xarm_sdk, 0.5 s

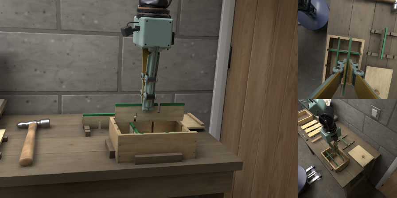R 580 -470 139, 0 0 -100, 100 0 0, 5. Camera -332 -217 389, 93 -26 -25, -26 -97 6
arm.set_servo_cartesian([579.9, -469.6, 138.6, 179.8, -0.3, 89.9])
arm.set_gripper_position(22)

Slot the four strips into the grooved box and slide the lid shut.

arm.set_servo_cartesian([580.2, -469.8, 107.2, 179.7, -0.2, 89.9])
arm.set_gripper_position(0)
